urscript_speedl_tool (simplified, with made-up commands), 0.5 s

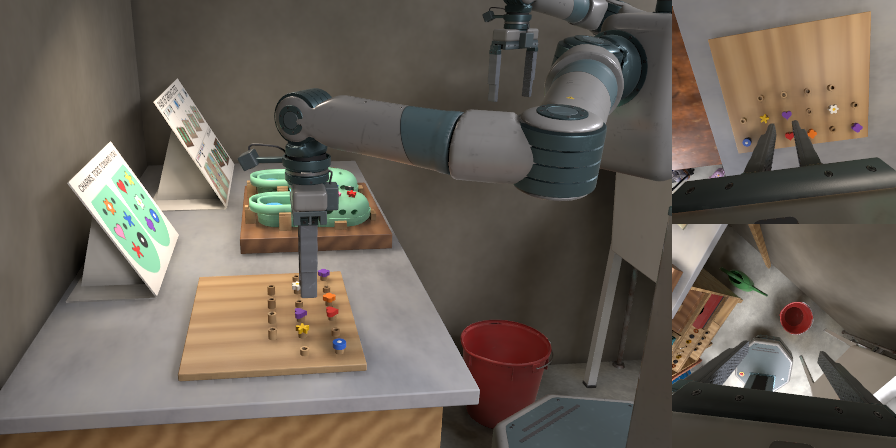R 461 253 1712, 0 100 0, 80 0 60, 128. L -42 422 896, 0 100 -1, -11 1 99, 30. Base. Camera 501, 0 34 94, 100 0 0

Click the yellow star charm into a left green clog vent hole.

right: speedl(in_tool([0.000, 0.000, 0.000, 0.00, 0.00, 0.00]), a=5)
right: rq_move(0)
left: speedl(in_tool([0.014, -0.053, 0.030, -0.01, -0.01, 0.00]), a=5)
left: rq_move(195)
set_base([0.000, 0.000, 0.000])
